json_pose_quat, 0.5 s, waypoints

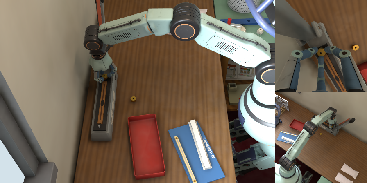R 621 -54 91, 1 -14 -99, -58 80 -12, 22, tips 0 -19 147, 18 9 146, -16 9 145. Base. Camera 287 1017 1317, 12 -62 -77, -99 -9 -8
{"arm": {"position": [0.621, -0.054, 0.091], "rotation": [0.017, 0.306, -0.949, 0.067], "gripper": 0.022, "thumb": [0.000, -0.019, 0.147], "index": [0.018, 0.009, 0.146], "middle": [-0.016, 0.009, 0.145]}, "base": [0.000, 0.000, 0.000]}

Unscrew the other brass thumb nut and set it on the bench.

{"arm": {"position": [0.620, -0.053, 0.095], "rotation": [-0.014, -0.101, -0.992, 0.070], "gripper": 0.029, "thumb": [0.000, -0.023, 0.147], "index": [0.020, 0.011, 0.147], "middle": [-0.019, 0.011, 0.146]}}
